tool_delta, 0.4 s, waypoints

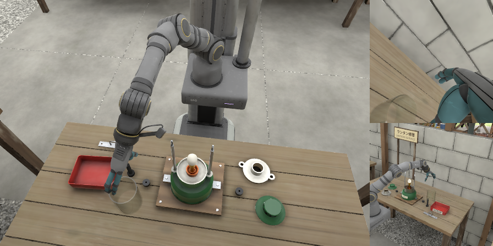R -183 631 300, -13 99 5, -39 0 -92, 81, tips 13 -22 96, 18 101 97, 3 102 98. Base. Camera 868, -2 80 60, 100 2 0

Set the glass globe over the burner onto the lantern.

R483515604499497504500t500500500i500500500m500500500 B500500500
